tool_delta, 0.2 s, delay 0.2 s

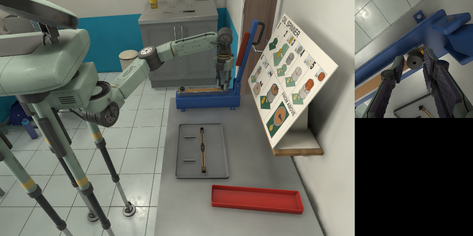R 181 657 1051, 0 100 0, 79 0 -61, 32. Base. Camera 778, -5 63 77, 100 8 0

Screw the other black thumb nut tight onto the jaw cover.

R500500500501500397501 B500500500
